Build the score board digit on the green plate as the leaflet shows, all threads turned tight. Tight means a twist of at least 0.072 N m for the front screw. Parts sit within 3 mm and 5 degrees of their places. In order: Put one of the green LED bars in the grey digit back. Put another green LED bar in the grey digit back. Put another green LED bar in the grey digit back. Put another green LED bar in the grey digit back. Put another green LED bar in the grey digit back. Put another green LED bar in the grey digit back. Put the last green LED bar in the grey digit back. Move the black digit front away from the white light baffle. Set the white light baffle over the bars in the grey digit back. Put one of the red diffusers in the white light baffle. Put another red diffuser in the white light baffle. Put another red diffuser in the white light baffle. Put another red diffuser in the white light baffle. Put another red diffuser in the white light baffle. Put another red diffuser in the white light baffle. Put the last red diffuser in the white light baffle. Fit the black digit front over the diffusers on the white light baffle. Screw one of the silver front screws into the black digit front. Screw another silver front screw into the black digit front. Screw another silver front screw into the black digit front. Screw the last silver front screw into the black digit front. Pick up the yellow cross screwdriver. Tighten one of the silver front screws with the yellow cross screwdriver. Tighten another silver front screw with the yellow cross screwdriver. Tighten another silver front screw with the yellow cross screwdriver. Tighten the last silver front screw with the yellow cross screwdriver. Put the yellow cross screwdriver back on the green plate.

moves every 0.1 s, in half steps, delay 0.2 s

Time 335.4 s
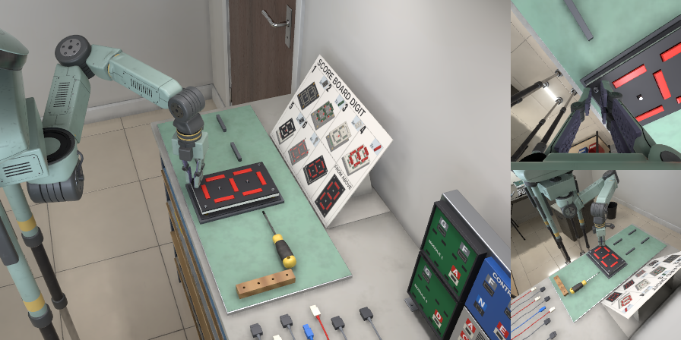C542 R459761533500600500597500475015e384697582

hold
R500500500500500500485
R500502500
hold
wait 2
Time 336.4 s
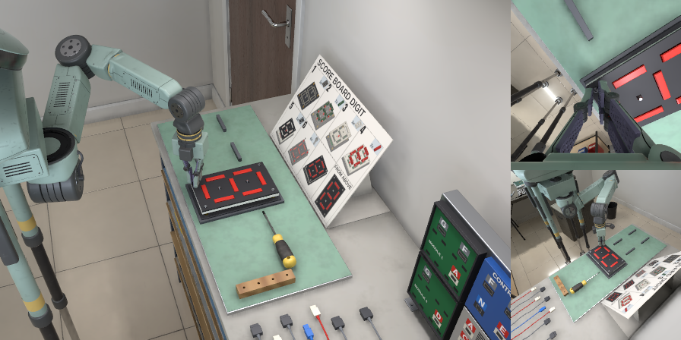C542 R459761533500600500597500475008e384697582

R494500503500618500500
R494500506500626500500
R497500506500624500500
R499500507500622500500e508554511
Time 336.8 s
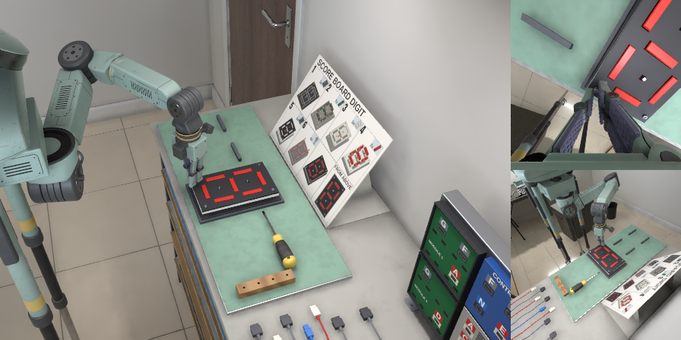C542 R458762533500600500560500420008e384706585

R500500506500624500500
R501500507500624500500e500514503
R503500506500626500500
R504500504500622500500e499492499
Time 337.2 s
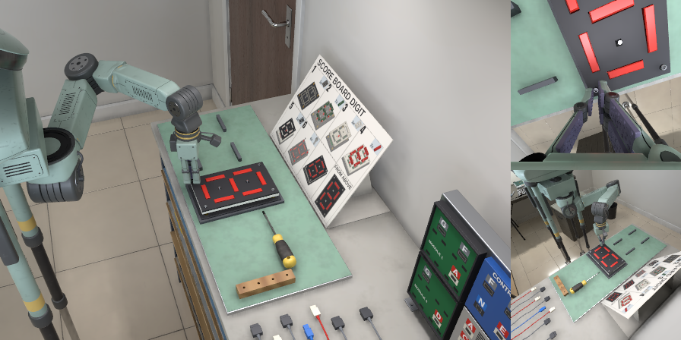C542 R458762535500600500474500403008e385714587

R504500504500624500500e504500499
R506500503500624500500e501492499
R507500501500626500500e503496500
R506500500500624500500e510502499
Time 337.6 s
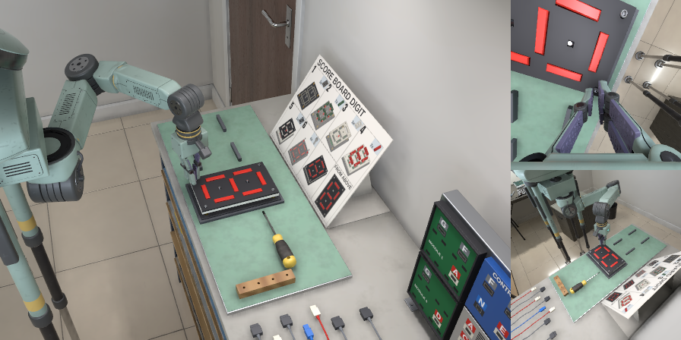C542 R459762536500600500409500459008e386714587

R506500497500626500500e507496499
R506500497500624500500
R504500496500624500500e507496499
R503500494500626500500e507498499
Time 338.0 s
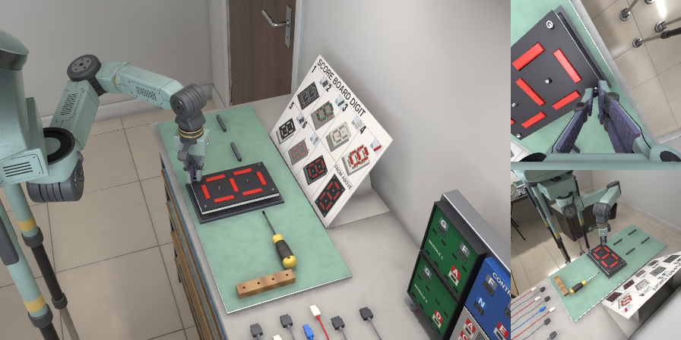C542 R460762536500600500411500546008e387714587

R501500493500624500500e507508501
R501500493500618500510e503496500
R499500496500574500507
R499498499
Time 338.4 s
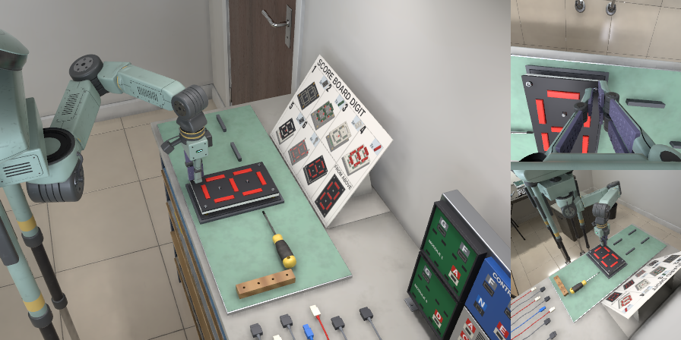C542 R461762535500600500480500598008e389714586

hold
R501500501500492500500
R500500503500450500500
R499500504500404500500
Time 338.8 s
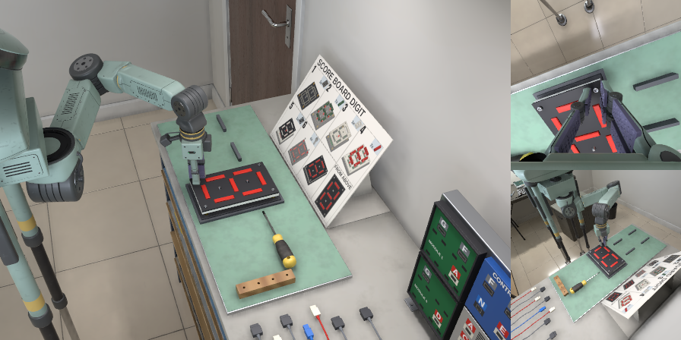C542 R461761534500600500502500600015e388713586

R497500506500382500500e482452490
R497500506500376500500
R496500504500376500500
R494500503500378500500
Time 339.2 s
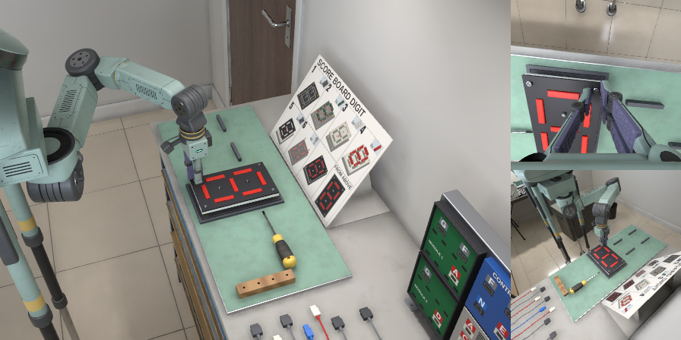C542 R461761535500600500439500579015e385705585

R493500504500374500500e486480494
R493500501499374499500e487488496
R494500500499376499500e493504501
R494500497500376500500e494492497
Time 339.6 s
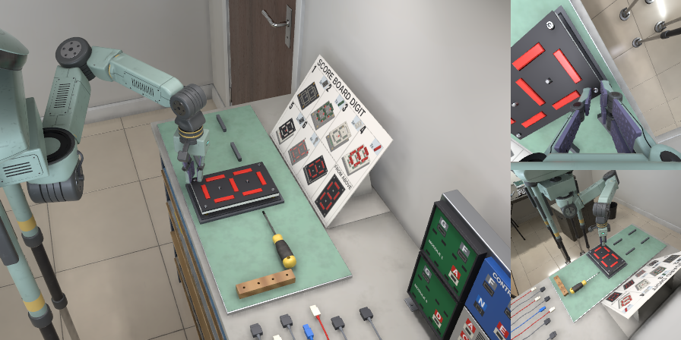C542 R460761536500600500400500502015e382699583

R496500496500376500500e499504501
R496500496500376500500e497492497
R497500494500378500500e500500500
R497500494500376500500e499488496
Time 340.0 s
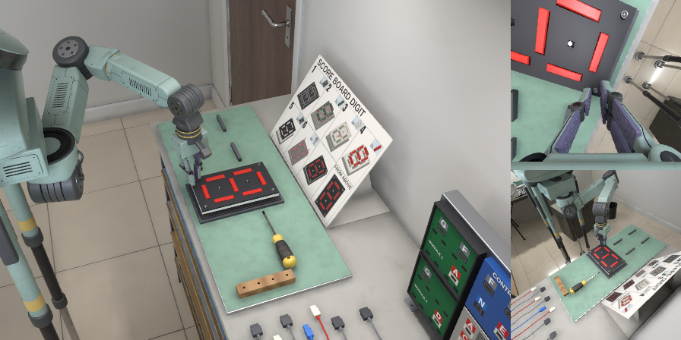C542 R459761535500600500436500423015e381698583

R499500493500376500500e503500500
R500500494500374500500e504498499
R501500493500378500500e507504501
R503500494500378500500e510504502
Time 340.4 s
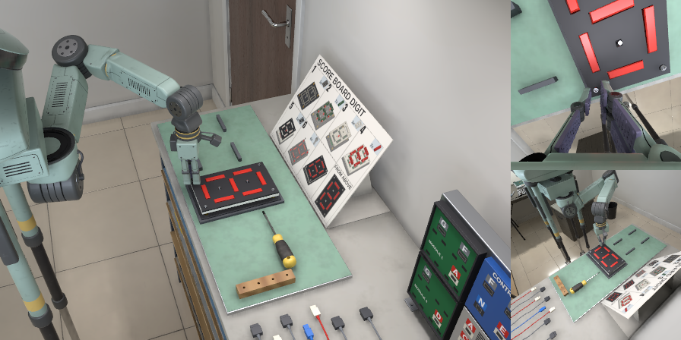C542 R458761534500600500521500402015e382698582

R506500494500376500500e510504502
R506500497500384500500e510512504
R504500499500426500500
R501500499500472500500e503508503
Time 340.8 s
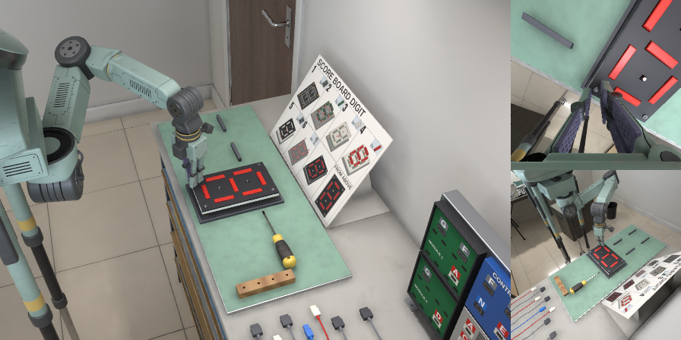C542 R459761533500600500589500455015e384699583

hold
hold
R500500500500500500485
hold
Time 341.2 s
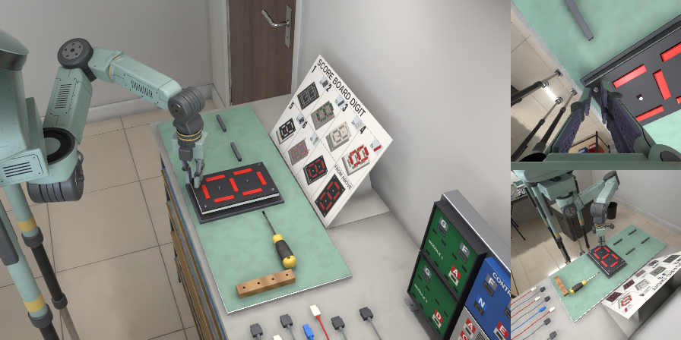C542 R459761533500600500597500475015e384700583

R500502500
hold
hold
hold
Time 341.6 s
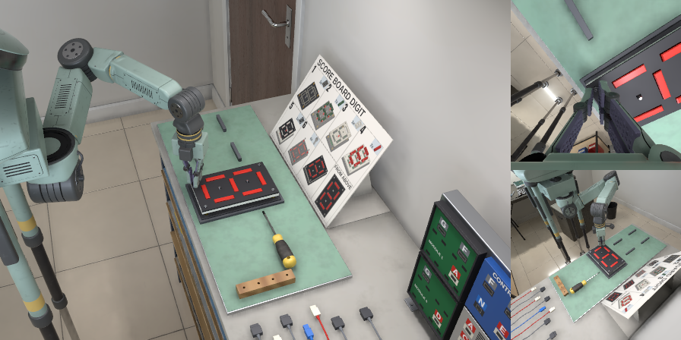C542 R459761533500600500597500475008e384700583

R499502501500508500500
R497502503500550500500
R496502504500596500500
R494502506500620500500
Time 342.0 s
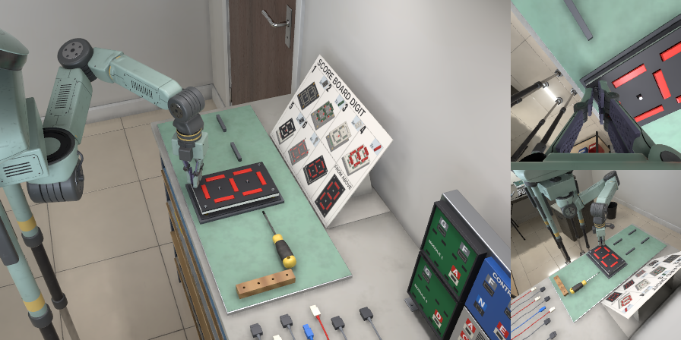C542 R459761533500600500595500470008e384701584

R497502506500624500500
R499502507500624500500
R499502507500624500500
R501502507500624500500e500514503
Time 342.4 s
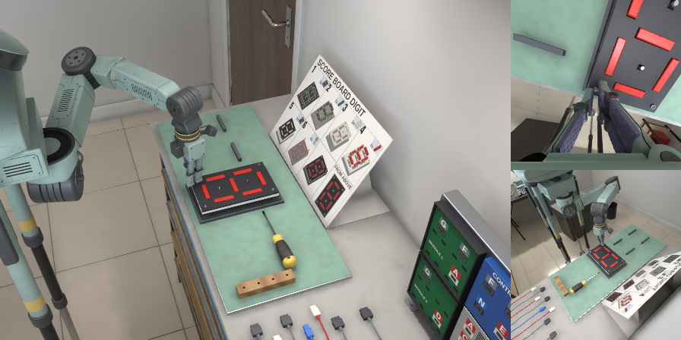C542 R458761534500600500540500408008e385711586

R503502506500624500500
R503502506500624500500e499496499
R504502504500626500500
R506502503500624500500e501494499
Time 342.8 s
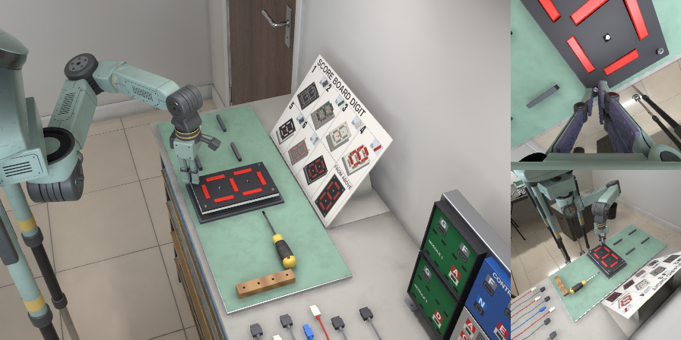C542 R458761535500600500454500411008e385714587

R507502501500624500500e504494499
R507500499500626500500e503494500
R507500499500622500500e507498499
R506500497500626500500
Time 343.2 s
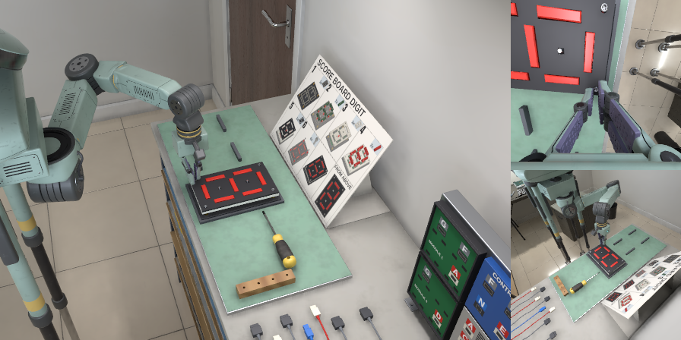C542 R459761536500600500402500480008e386714587

R506500494500624500500e510500499
R504500493500626500500e510500499
R504500493500624500500e504490499
R501500493500626500500e509498497
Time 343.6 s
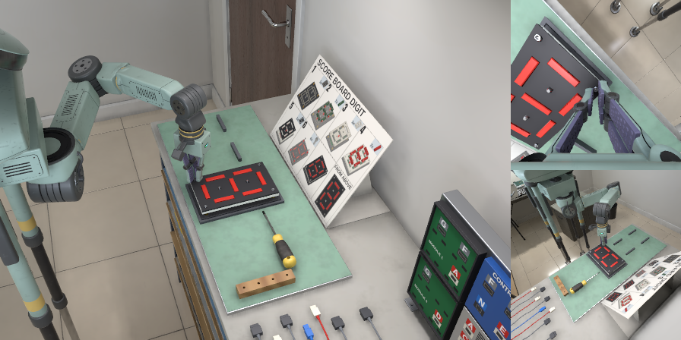C542 R461762536500600500423500564008e387714587

R500500492500618500500
R499500496501574501500
hold
hold
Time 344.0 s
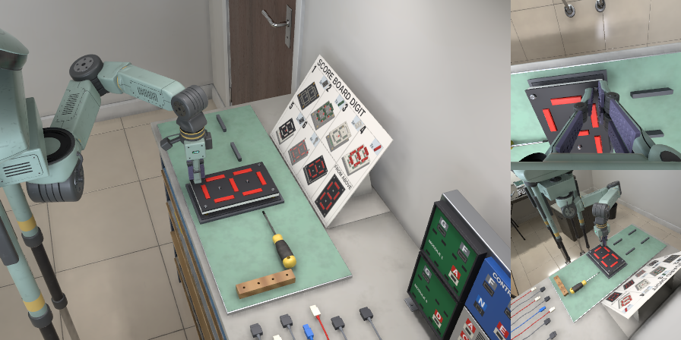C542 R461762534500600500497500600008e389716587

hold
R500500500499500501510
R500500500499500501507
hold
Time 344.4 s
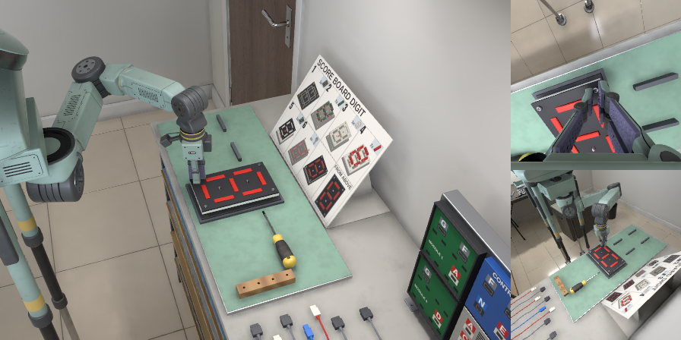C542 R461762534500600501502499600008e390716587

hold
R500490500
R500472500
R506452494501496499531e500450492
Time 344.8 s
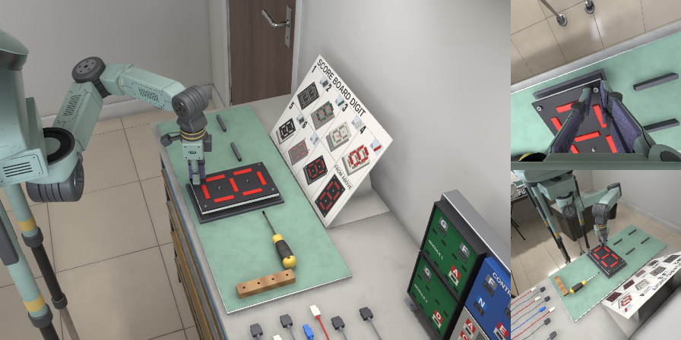C542 R461761534500600500502500600015e390716587

R516436482503486497500e514428483
R536442462504466496500e543424475
R559468437506446494500
R574494422509432494500
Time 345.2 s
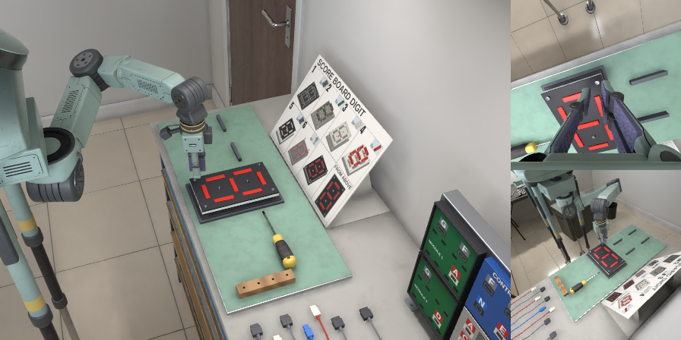C542 R463751532501600502495499600025e394703583

R579500415510426493500e615450446
R580498413510424490500e627482444
R580500413507424490500e622492436
R580502416509426492500e620500428
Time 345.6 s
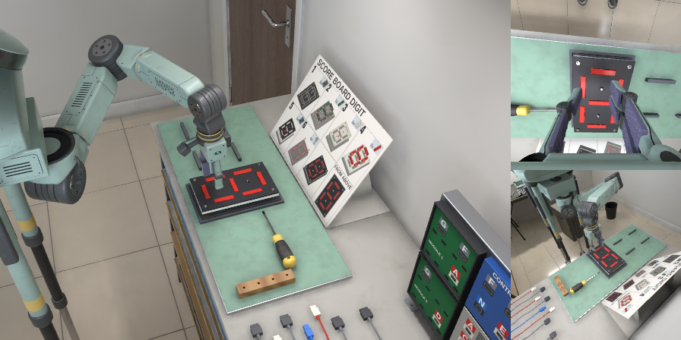C542 R479748516502600509448493585046e417693573

R579500415510424490500e611494414
R579500415510424490500
R582500412510424490500
R582500412509424492500
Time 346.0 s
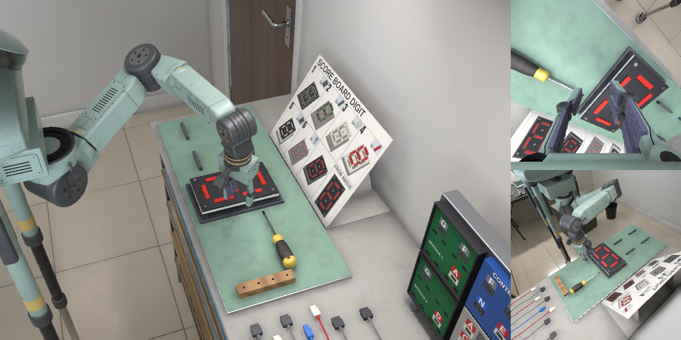C542 R495748498501599517411493545046e441691555

R580502413510424490500
R573510420510430490500
R559528434509442492500
R542542457503460494500
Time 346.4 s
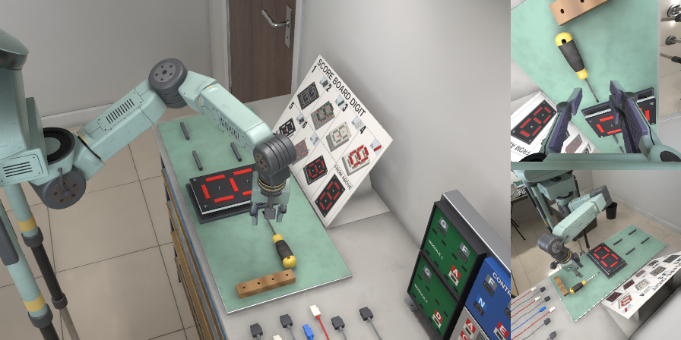C542 R512748480495597523400496492046e457690530

R521546482501482496500
R506538497
R500524500
R500512503500500500500
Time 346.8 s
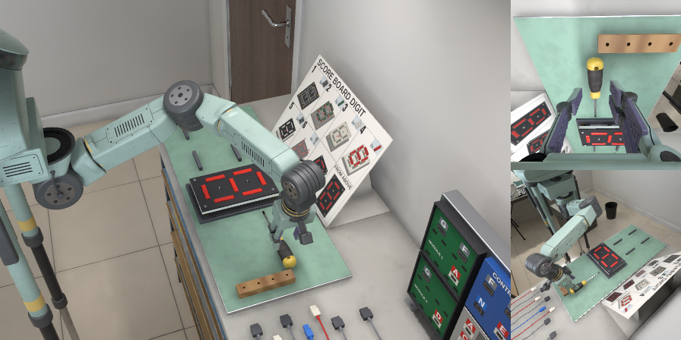C542 R519756472492596525405500469046e462695522

hold
R500502500
hold
hold
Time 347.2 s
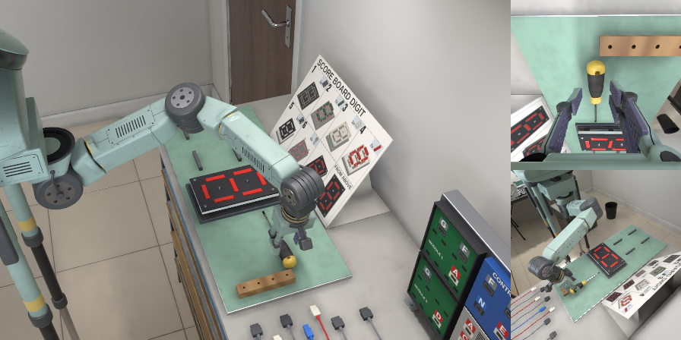C542 R519758472492597525405500469046e462696523

R500512500
R500524500
R501536501
R501538501
R500536500
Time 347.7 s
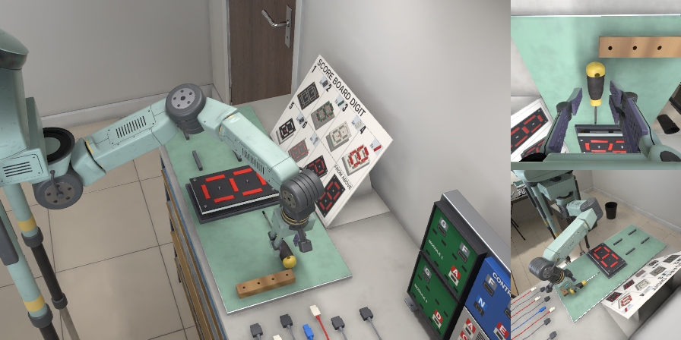C542 R519762472492597525405500469046e463698523

R500526500
R500514500
R500506500
hold
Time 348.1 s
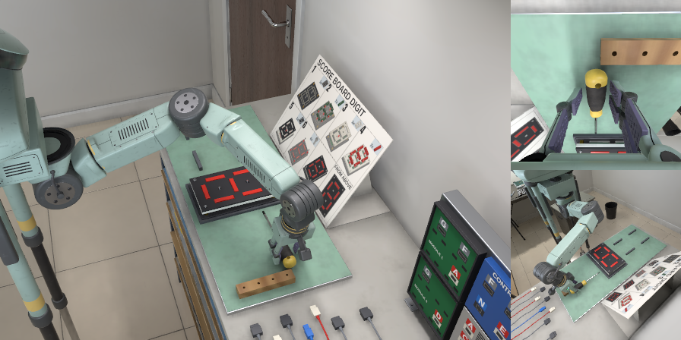C542 R519768472492596525405500469046e464701523

R500500500500500500478
hold
hold
hold
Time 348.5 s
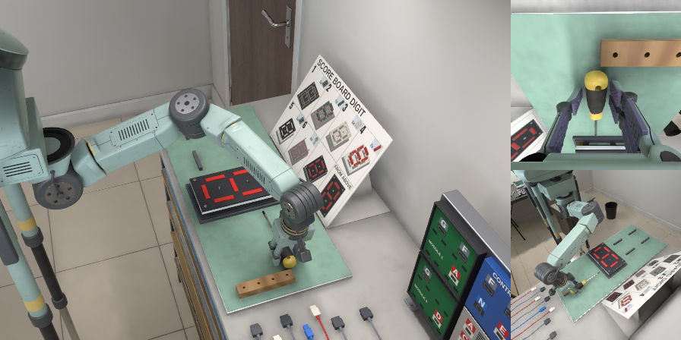C542 R519769472492597525405500469041e464701523

hold
hold
hold
hold
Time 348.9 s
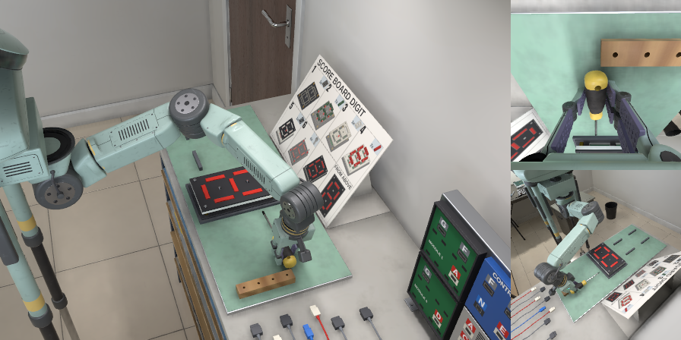C542 R519769472492597525405500469033e464701523

R500488500
R500472500
R499442501496498499500
R496418504492494497500
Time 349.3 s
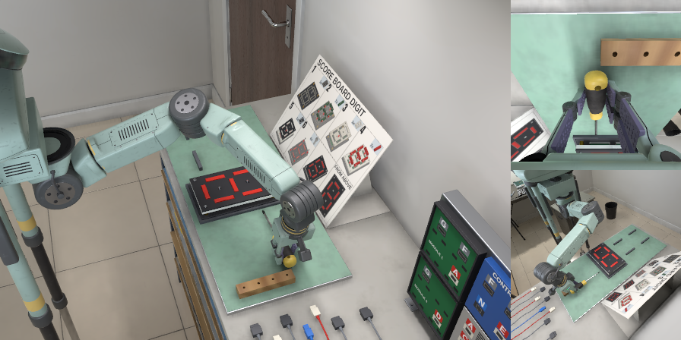C542 R519766472492597525405500469033e463699523

R489410514477484491500
R480416525463474485500e448478596
R473420538454470478500e433506632
R464424543451470475500e425534641
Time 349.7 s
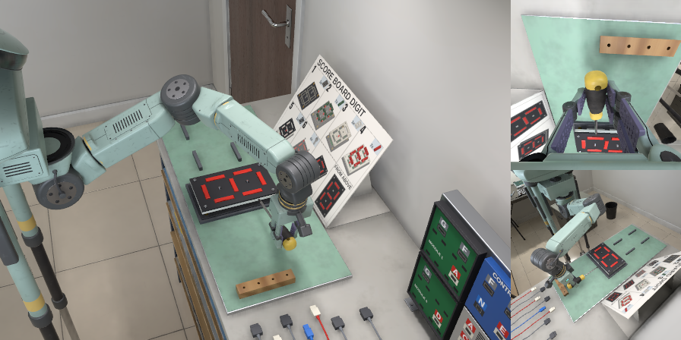C542 R517749475497600509409501459033e456693534

R453426549451470473500e405542643
R441428554451472470500e385544637
R430432557451476467500
R420438558454478464500e346556617
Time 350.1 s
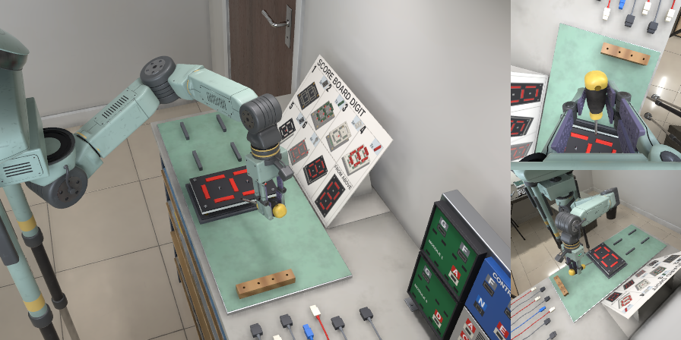C542 R508733485519595476420501440033e437700563

R413446560454482461500e330574601
R405452560455484460500e324604583
R400462558455488460500
R399472557457492458500
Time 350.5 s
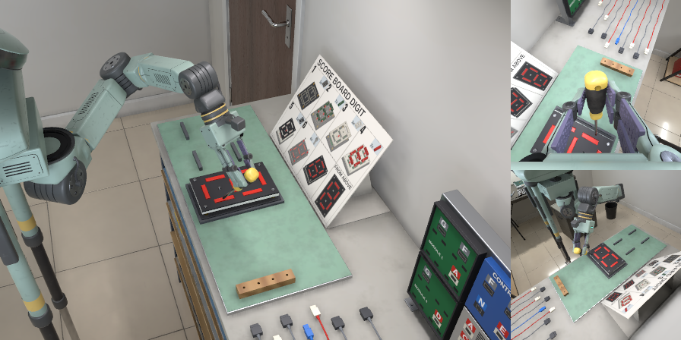C542 R489721497549573453430501429033e402715585

R405482554459494458500
R417490547464496463500
R444504532475500474500
R473514515487502487500
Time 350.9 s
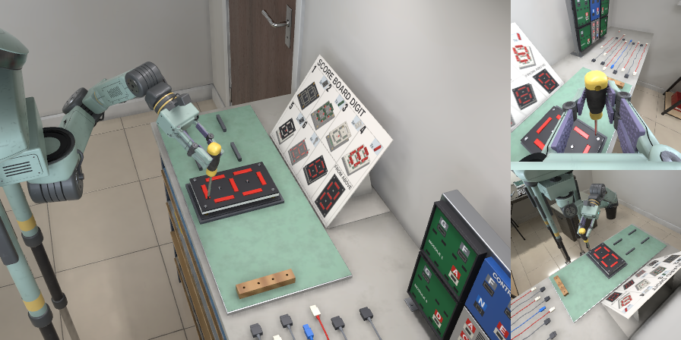C542 R470717508569540440434500425033e371752584

R491516503
R499512499499500499500
R500508500
hold
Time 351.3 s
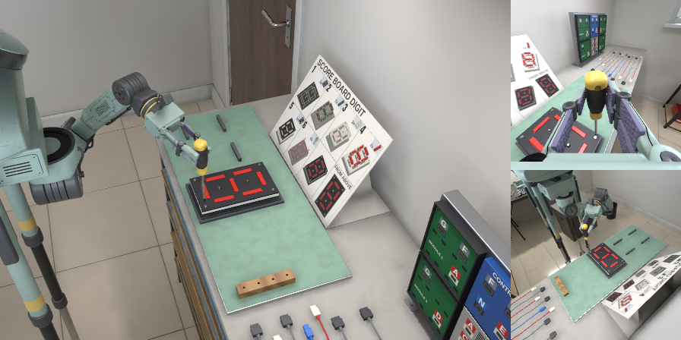C542 R466720510571532437434500425033e366763580

R500502500
R500502500
hold
hold
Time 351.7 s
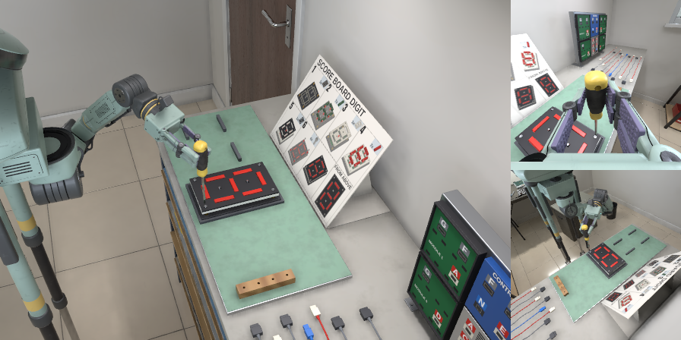C542 R466720510571532437434500425033e366764579

hold
R503506500
R504512501
R503514503
R501512501
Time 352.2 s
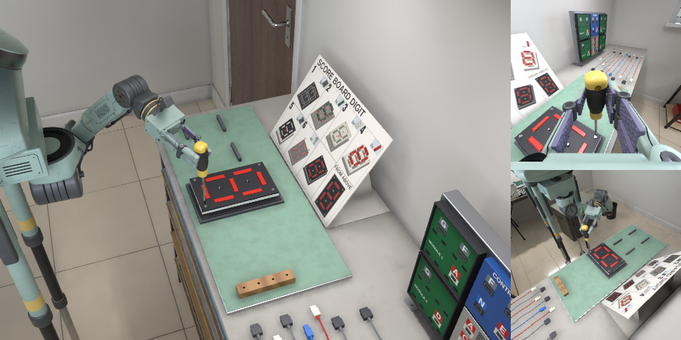C542 R467722510571532437434500425033e366766579

R500512500
R500508500500504500500
R501506501500520500500
R504506501501536501500
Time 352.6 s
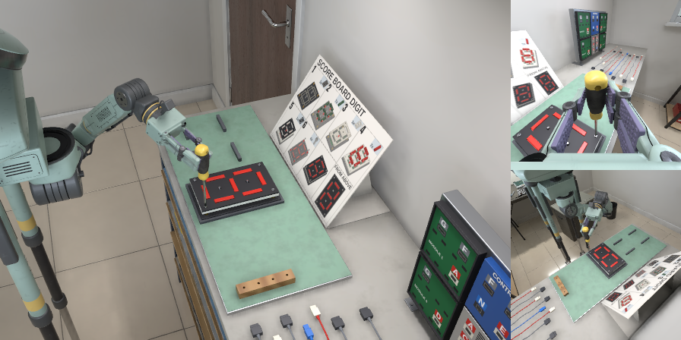C542 R467723511571531437433500426033e366768577

R506506500501546501500
R506506500501550499500
R506506500501550499500
R506506500500550500500
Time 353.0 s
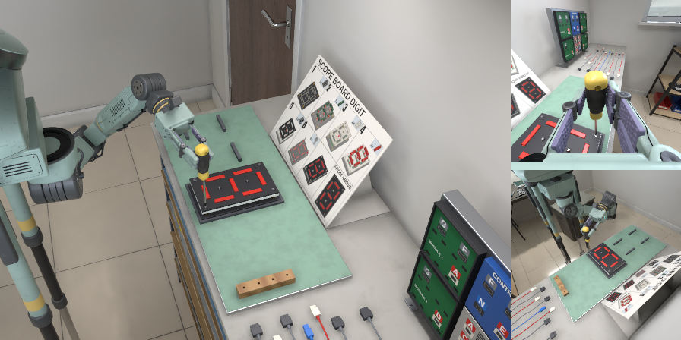C542 R467723511549532419414500448033e377769578

R506504500501548499500
R504504499501548499500
R504504499501548499500
R504504499501550499500
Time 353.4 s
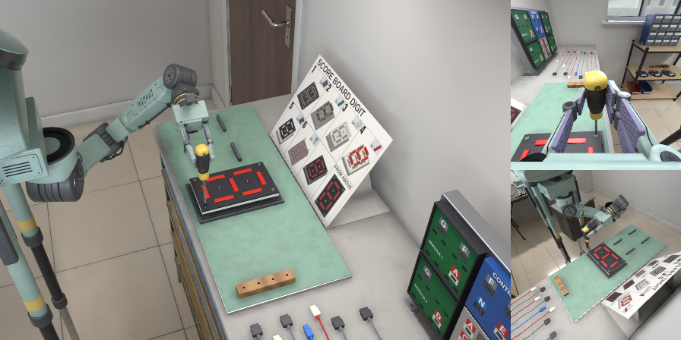C542 R468724512518531407402500481033e392766579

R504504499500550500500
R506504497500550500500
R504504496500550500500
R503504497500546500500
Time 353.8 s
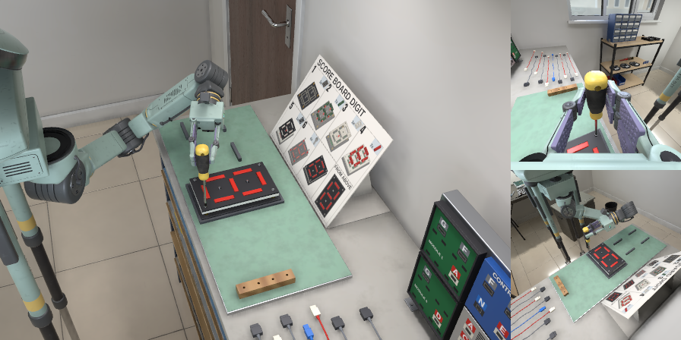C542 R469724512486532406401500515033e408761578

R501504499500532500500
hold
hold
R499502499501492499500
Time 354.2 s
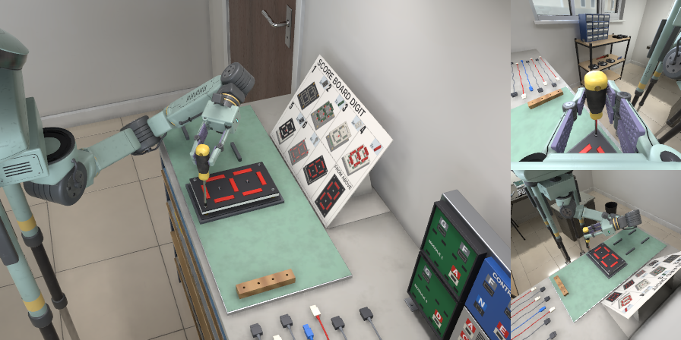C542 R470724511466531411407500536033e418758575

R499502499500484500500
R500496500500486500500
R500490500
R500480500
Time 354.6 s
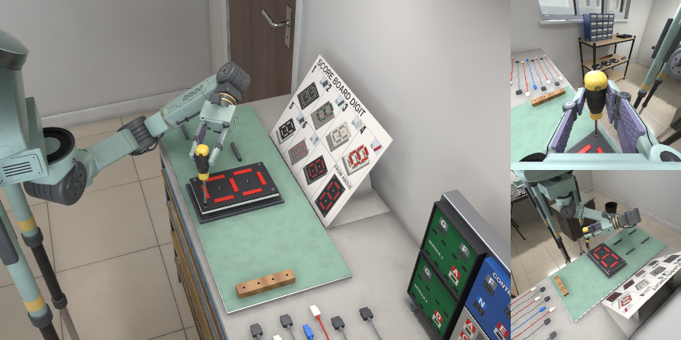C542 R470724511473532409404500528033e415759576

R497472503500496500500
R493478513500482500500e466490517
R488490522500466500500
R484498535499452499500
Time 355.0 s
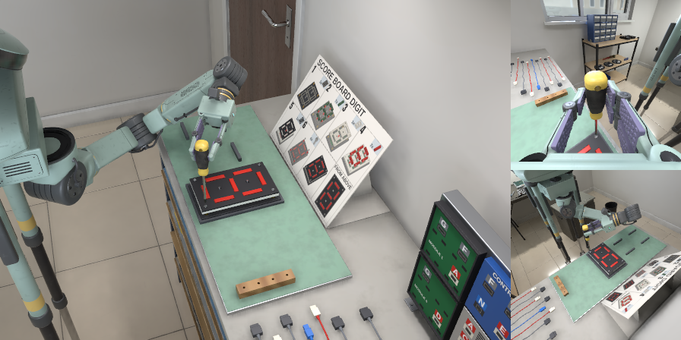C542 R469719512478532408403500523033e413756578

R481498541499442499500
R481498541500440500500
R480500539500440500500
R480500539499440501500
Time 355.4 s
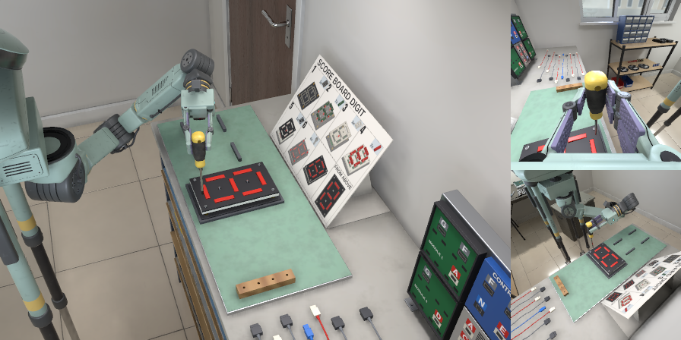C542 R465719520515532406401500485033e392762581

R480500539500440500500
R481500541500440500500e394514483
R481500538500442500500
R481500535500444500500
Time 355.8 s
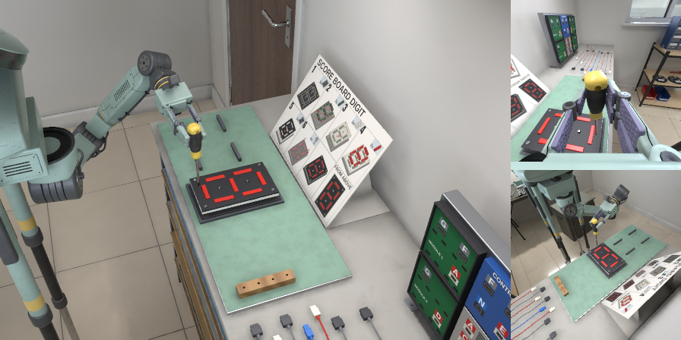C542 R461719528554532422417500444033e369767578

R484500532500448500500
R488500525500462500500
R491502517500476500500
R496504507500488500500
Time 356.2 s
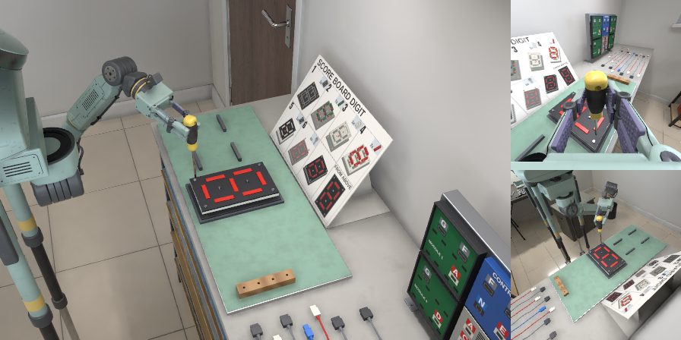C542 R458719535578532446443500418033e352769573

R499508501
R500508500
hold
R500502500
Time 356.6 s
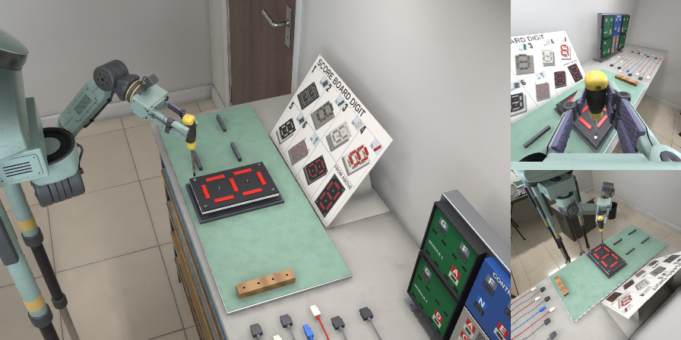C542 R457720536581532451448500415033e350770572

R500502500
hold
hold
hold
